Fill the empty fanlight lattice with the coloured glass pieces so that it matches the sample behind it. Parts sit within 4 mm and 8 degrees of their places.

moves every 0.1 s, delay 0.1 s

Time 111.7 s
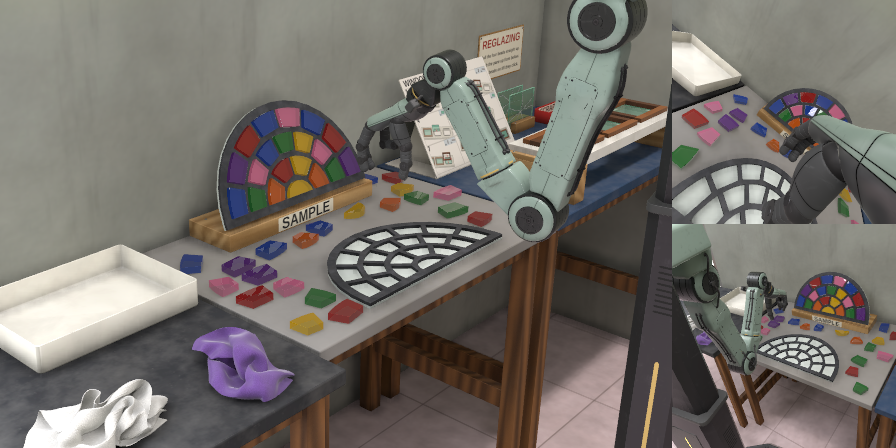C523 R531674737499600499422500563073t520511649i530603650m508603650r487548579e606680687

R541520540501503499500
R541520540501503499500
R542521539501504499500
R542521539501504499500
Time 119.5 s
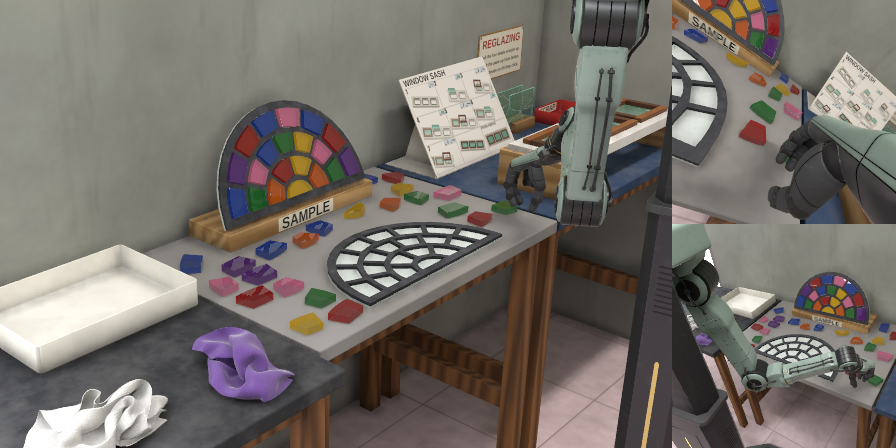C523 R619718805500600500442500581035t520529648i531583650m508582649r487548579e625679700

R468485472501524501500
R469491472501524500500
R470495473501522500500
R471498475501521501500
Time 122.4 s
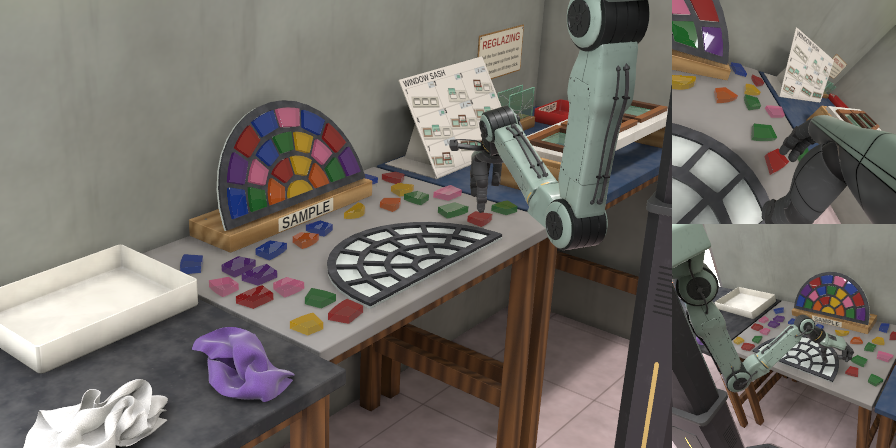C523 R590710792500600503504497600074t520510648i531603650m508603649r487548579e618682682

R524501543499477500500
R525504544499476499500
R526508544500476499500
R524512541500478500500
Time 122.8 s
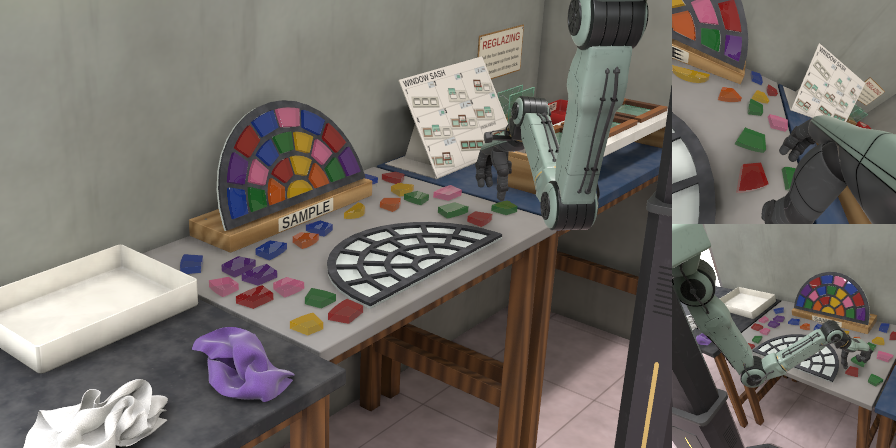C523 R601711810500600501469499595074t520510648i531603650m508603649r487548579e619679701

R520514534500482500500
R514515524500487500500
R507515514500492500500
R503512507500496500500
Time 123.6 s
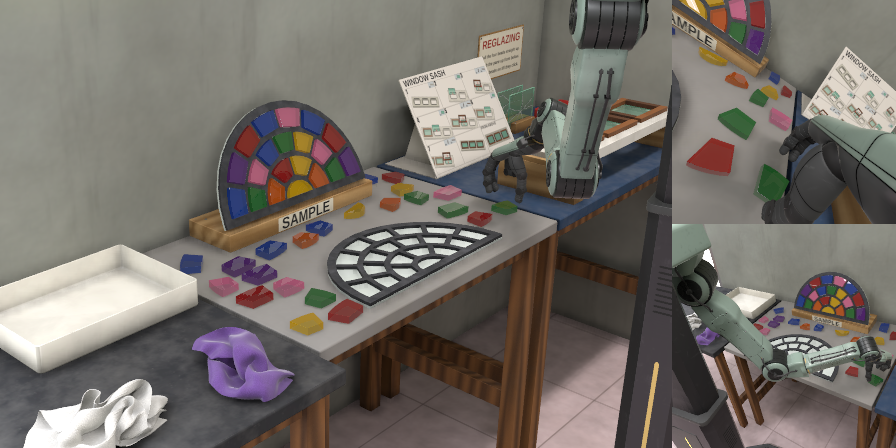C523 R611721827500600499440500580074t520510648i531603650m508603649r487548579e625671721

hold
R502512499500499500500t500505500i500496500m500497500
R504522498t500509500i500493500m500494500
R503519498t500512500i500490500m500490500
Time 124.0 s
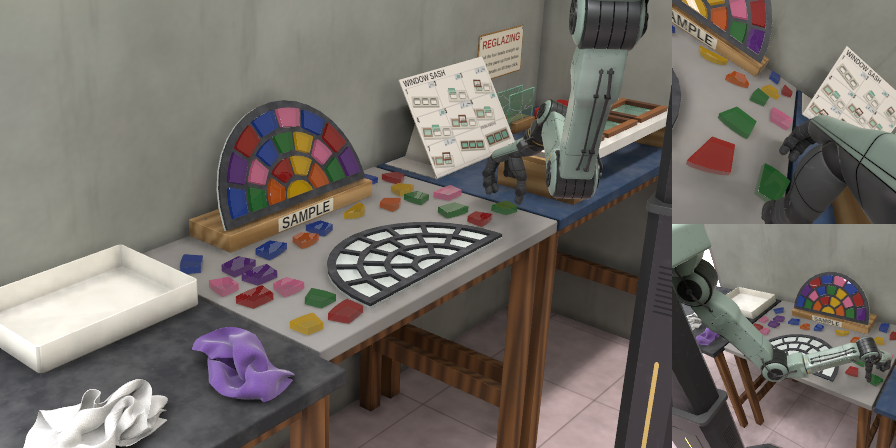C523 R612725827500600499440501580070t520512648i531601650m508602650r487548579e625671720

R501511499501500500500t500512500i500489500m500489500
R500505500t500510500i500489500m500489500
R500501500t500508500i500490500m500490500
Rt500501500i500499500m500499500
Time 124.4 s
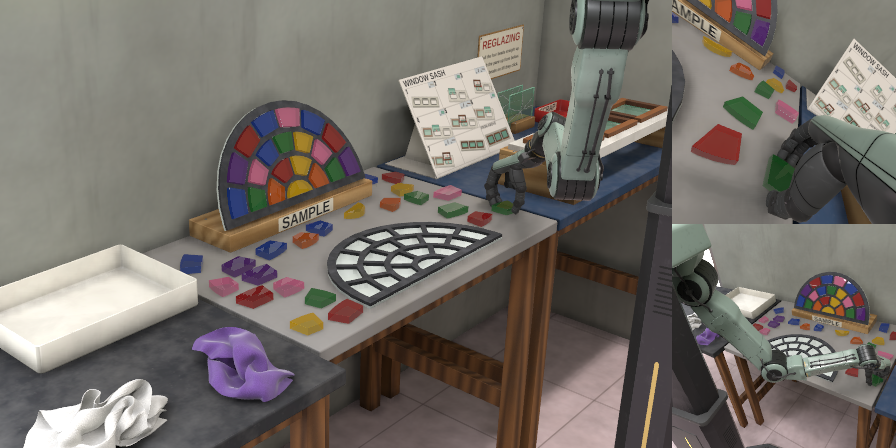C523 R612729827500600500440500580046t520524648i531589650m508590650r487548579e625671720

Rt500506499i499499499m500499499r500500497
Rt501512498i499497499m500497498r500500496
R500497500
R500493500t501513498i500492499m500493499r500500497
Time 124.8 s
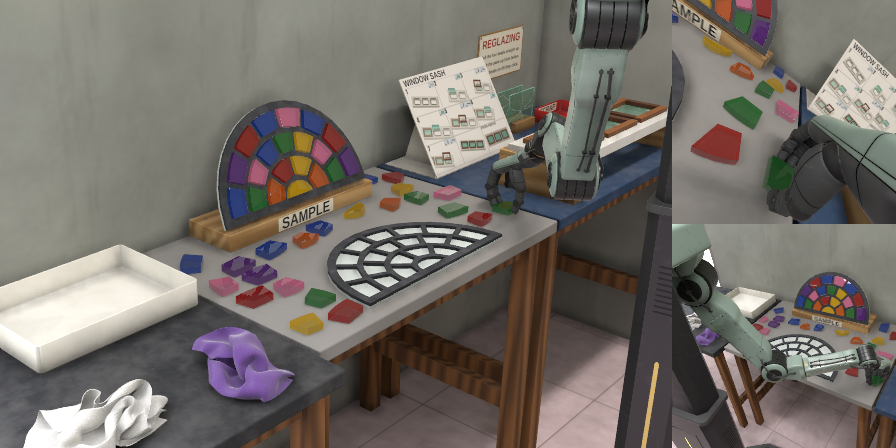C523 R612729827500600500440500580044t520526648i530588650m508589649r487548577e625671720

R500485500r500500497
R499479499500501500500m500492499r500500497
R496476494500503500500m500493498r500501497
R493476487500507500500r500501497
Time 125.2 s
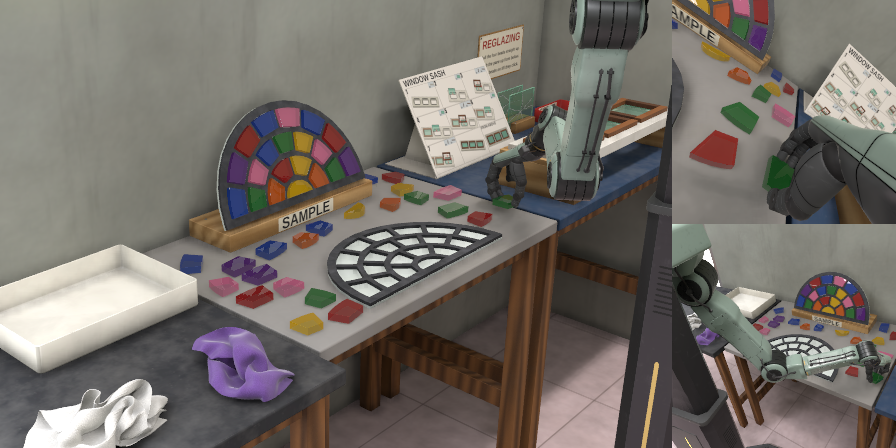C523 R612723826500600500440500580043t520526649i531587650m508588650r487548573e625671720

R487479478500512500500
R481483469500517501500r500501497
R477487462501521500500
R475490458501523500500
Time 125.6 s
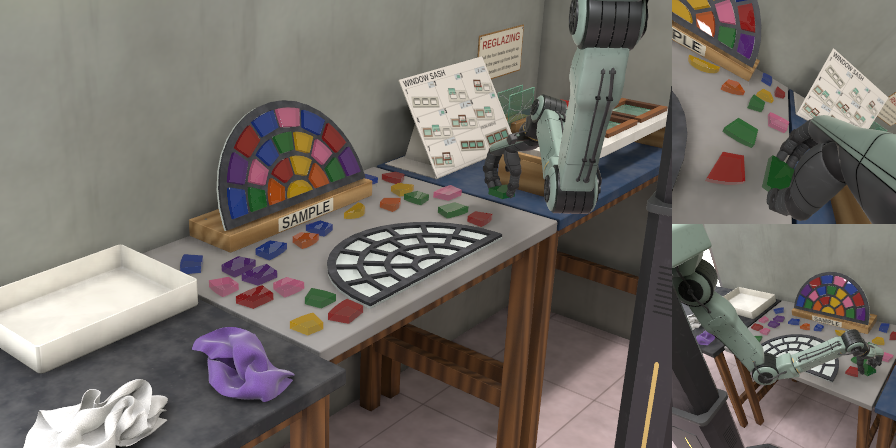C523 R606714817499600501455499590043t520526649i531587650m508588650r487550570e622676708

R474494457501523500500r500502499
R475497459501523500500
R476499460500522500500
R476501461500522500500
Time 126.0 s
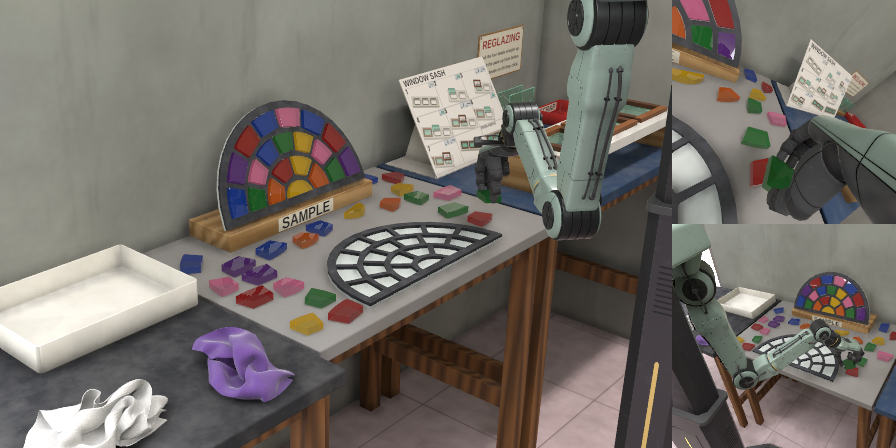C523 R595711799500600503490497599043t520526649i531587650m508588650r486552568e618681687

R476504462500522500500
R477507462501521500500
R477509462500521500500
R479512465500519500500
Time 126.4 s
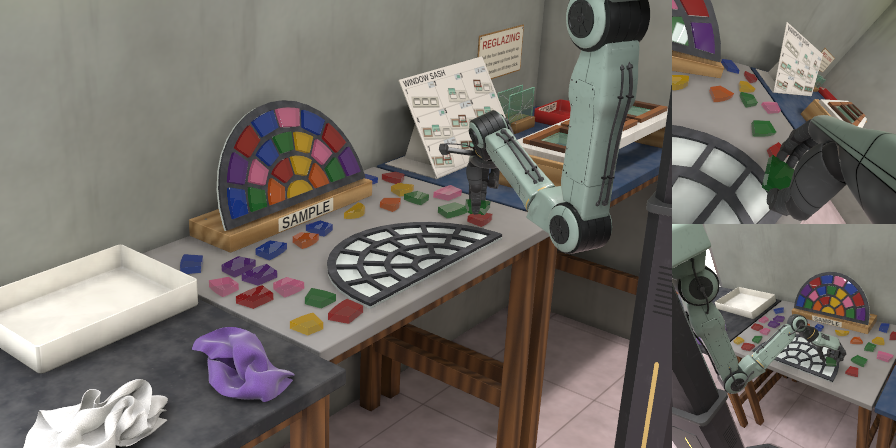C523 R585712782501600505524494597043t520526649i531587650m508588650r486552568e620682676

R482516471500516499500
R487518479499511499500
R492515489499506500500
R496512495
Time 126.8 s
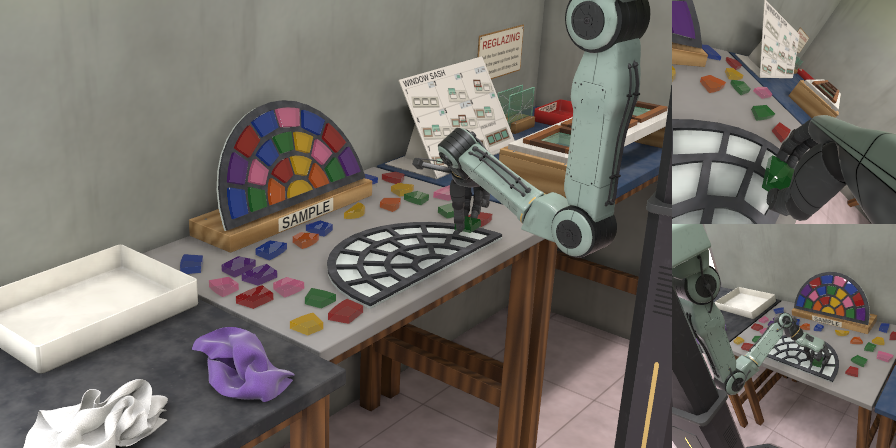C523 R577718770503600507547493588043t520526649i531587650m508588650r486552568e621682675

R499507498499501500500
R500503499499500500500
hold
hold
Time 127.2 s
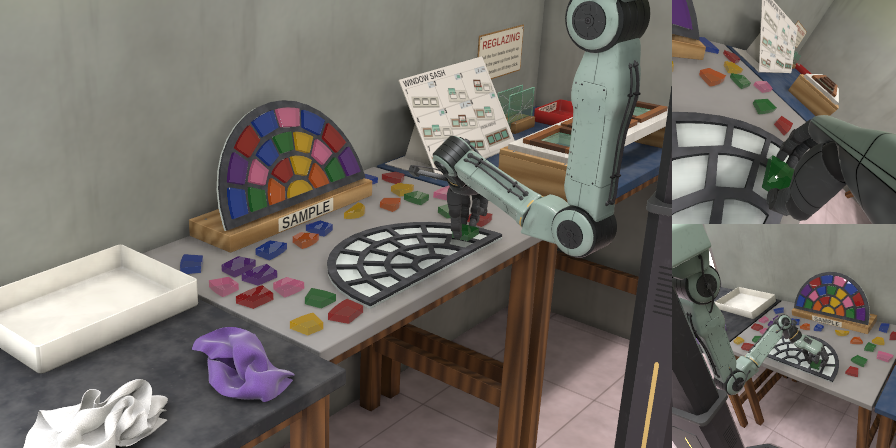C523 R576721768503600506549493587043t520526649i531587650m508588650r486552568e621682675

R499500500
R498502501
R496504502500500501500
R497506502
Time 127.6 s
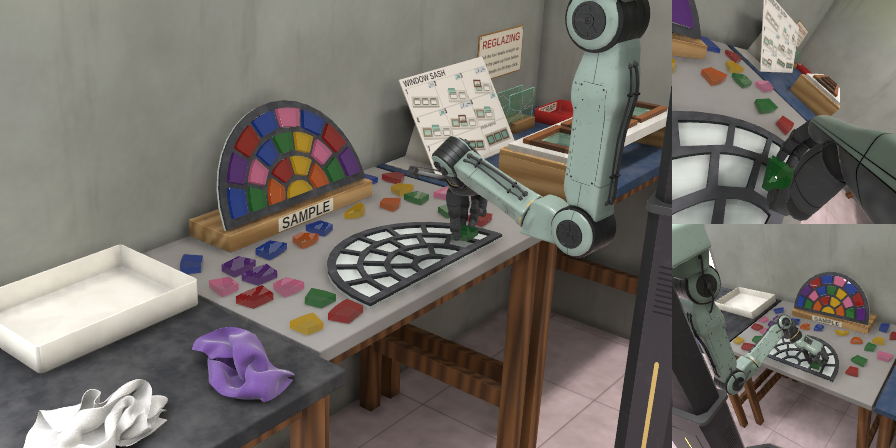C523 R575722769503600505549494587043t520526649i531587650m508588650r486552568e621682675

R499508501
R500507500
R500505499
R500503499498500501500
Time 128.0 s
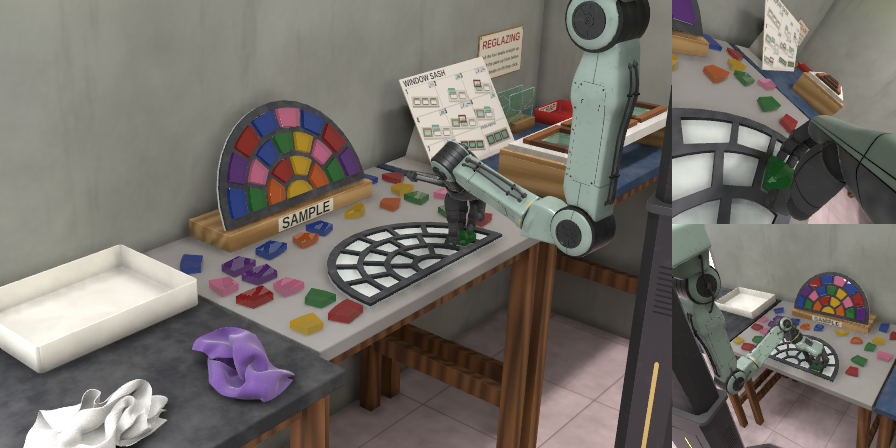C523 R575725769502600505549494587043t520526649i531587650m508588650r486552568e620682675

R500501499496500502500
hold
hold
hold
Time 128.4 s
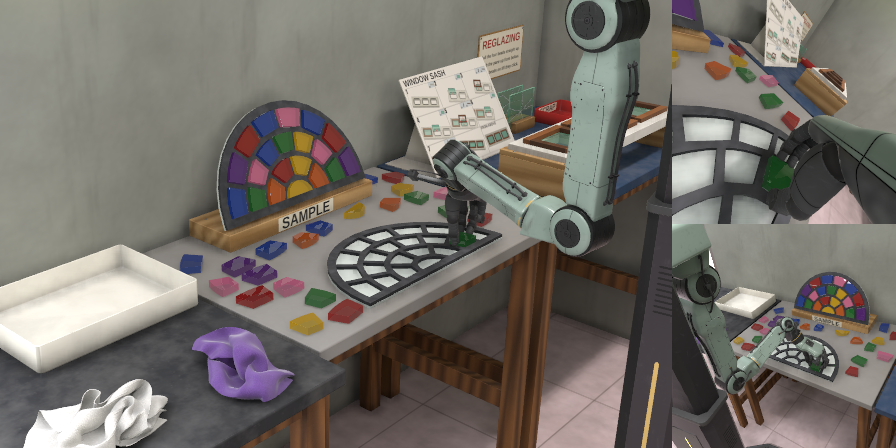C523 R575726769500600502549498587043t520526649i531587650m508588650r486552568e620682675

R499501499t501507499i500497500m500497499
Rt499500500i500499500m500499500
R500501500t500499500i500501500m500501500
R500499500t500499500
R500495500t500499500i500501500m500501500
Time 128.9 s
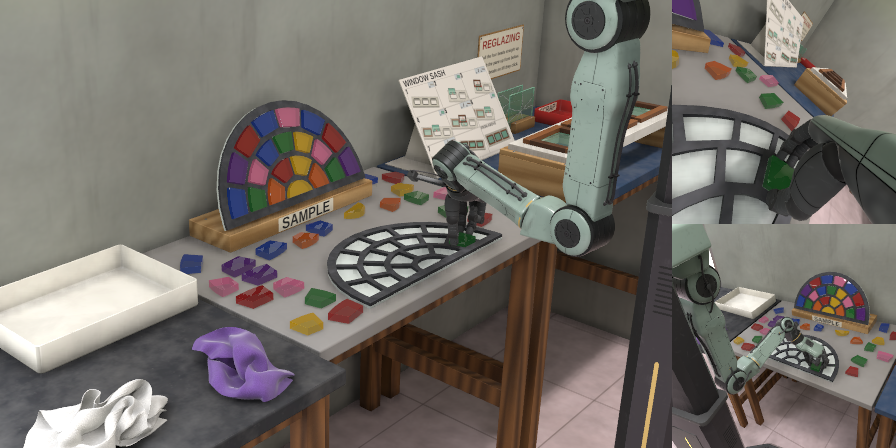C523 R575726769500600502549498587045t520524649i531588650m508589650r486552568e620682675

R500490500t500499500i500501500m500501500
R500486500t500495500i500505500m500505500r500498505
R499483500t500492500i500508500m500508500r500497508
R491480500500496500500t500489500i500511500m500510500r500497508
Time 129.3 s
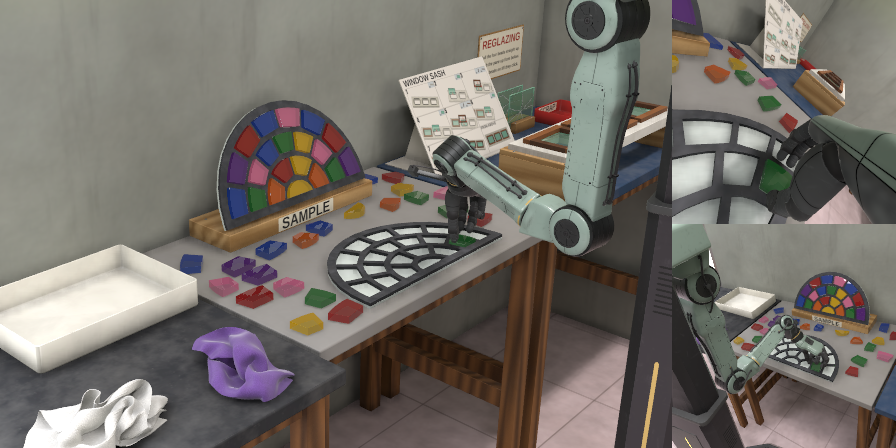C523 R575722768500600502549498587049t520523649i531590650m508591650r487552569e620682676

R481478501500491500500t500489500i500511500m500510500r500499506
R466480502499485500500i500506500r500499504
R454485502499480500500
R446489502499476500500r500500502
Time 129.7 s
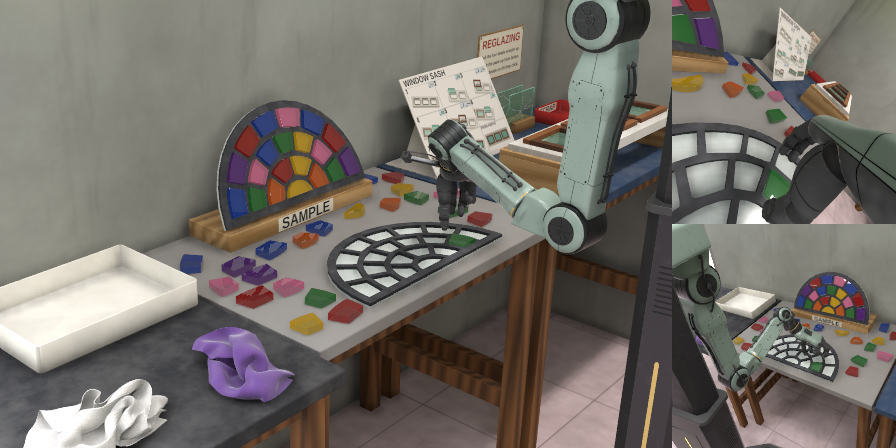C523 R566713769500600502537498593073t520510649i531603650m508603650r487549578e616682679

R441492502500473500500
R439495502500472501500
R439497502499472501500
R439499502499472501500
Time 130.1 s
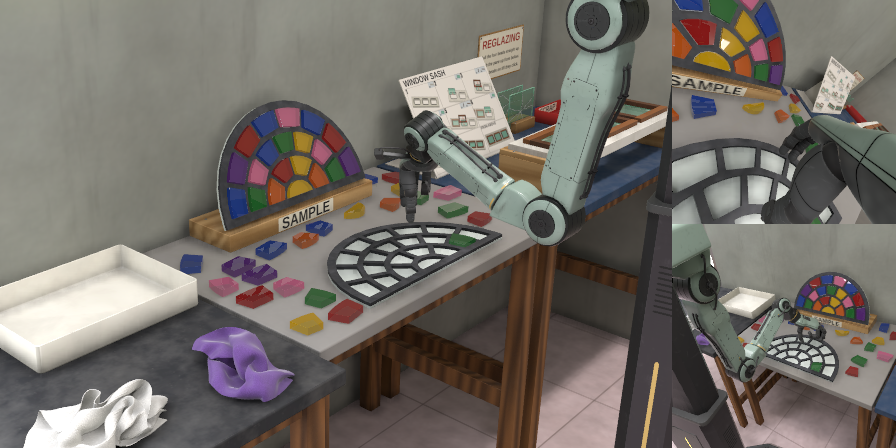C523 R541709770500600501498499600075t520509649i531603650m508603650r487549580e607680686

R438502503500472501500
R438504503500472501500
R439506502499473501500
R440509502500473502500
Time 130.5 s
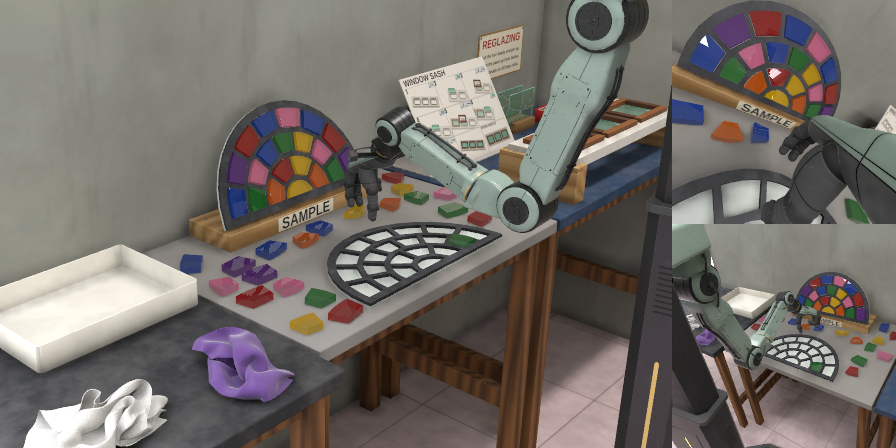C523 R513710772501600500457500590075t520509649i531603650m508603650r487549580e595676695

R442512502500473502500
R451514502500478502500
R463515502500484502500
R477515501500489501500
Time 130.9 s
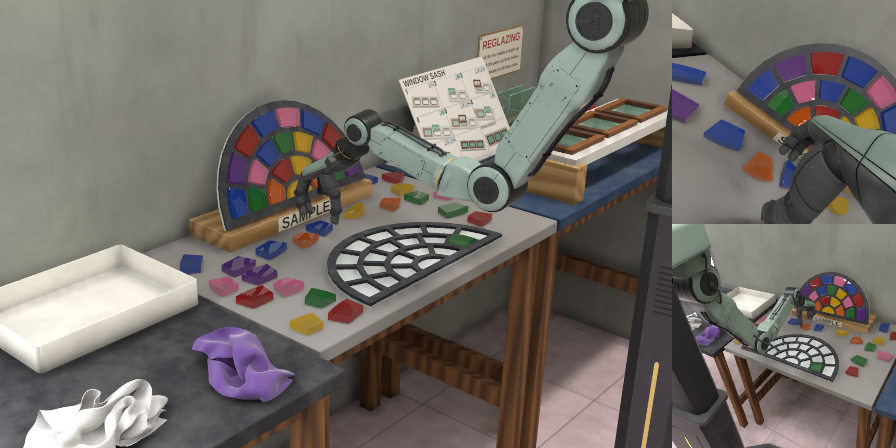C523 R489715773501600500426501567075t520509649i531603650m508604650r487549580e581669705

R487513500500494501500
R494509500500497502500
R499506500
hold
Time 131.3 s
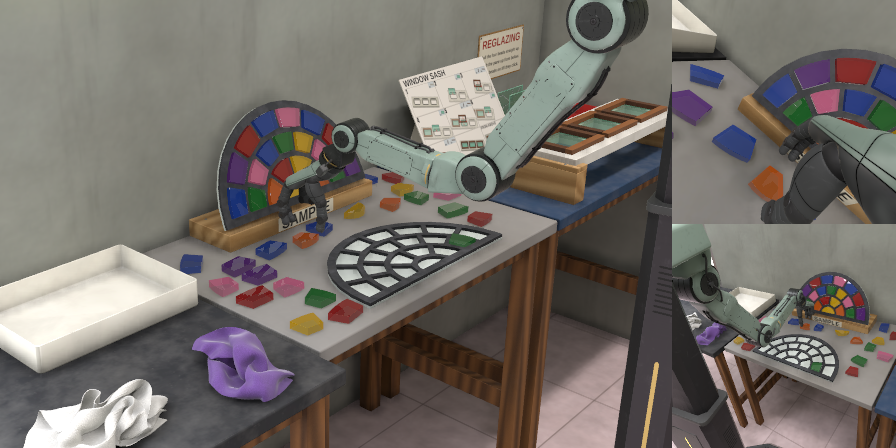C523 R481720774501600500418501558075t520509649i531603650m508604650r487549580e577666708

hold
hold
R501512500500501500500t500504500i500496500m500496500
R502523499t500507500i500493500m500493500
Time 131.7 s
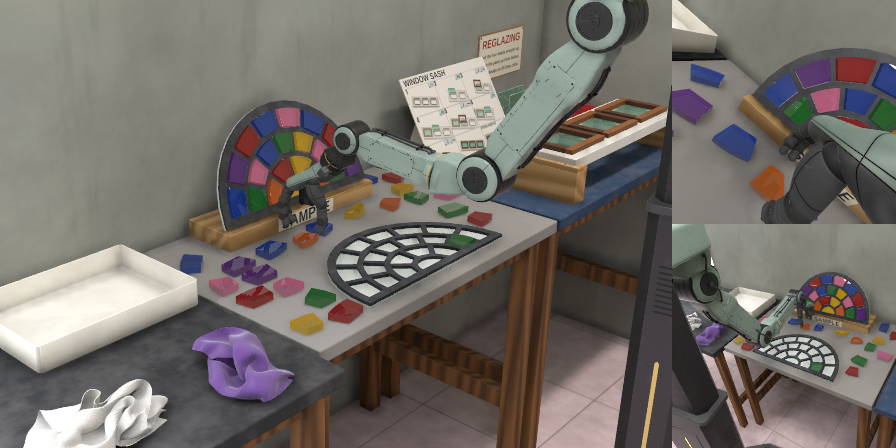C523 R481721774500600500418500558075t520509649i531603650m508604650r487549580e577666708

R501521499500501500500t500510500i500490500m500490500
R500511500t500511500i500490500m500489500
R500504500t500510500i500489500m500489500
Rt500509500i500495500m500494500
